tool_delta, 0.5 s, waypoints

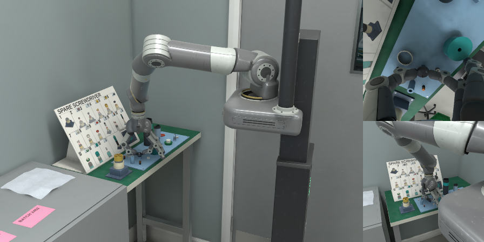R -187 876 2006, 0 100 0, 100 0 4, 23, tips 0 -26 158, 30 103 172, 0 21 160, -30 104 172. Base. Camera 899, 0 34 94, 100 0 0

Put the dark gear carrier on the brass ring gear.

R444469438500499500485t500503499i500497502m500495498r500497501 B500500500
